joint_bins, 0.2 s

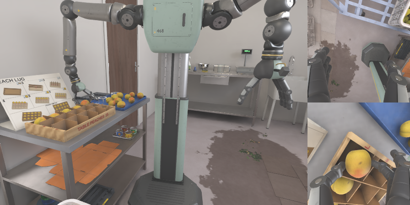R joints -25 103 -76 95 4 21 -27, 6 -603 76, -14 24 -96, -47 84 28, 56, tips 0 -39 145, 23 78 144, 0 35 146, -23 86 142. L joints -44 131 17 120 -47 9 -125, 431 364 260, 0 0 -100, 0 -100 0, 126, tips 0 76 145, 23 -74 147, 0 -74 147, -23 -74 147. Torso joints 892. Base. Camera 1098 89 421, -95 -17 -27, -18 98 2

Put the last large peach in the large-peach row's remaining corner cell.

128 122 130 125 126 126 127 82 128 128 128 128 128 128 128 128 128 128 128 128 128 128 128 128 128 128 128 255 128 128 128 128 128 128 128 128 128 128 128 128 128 128 128 128
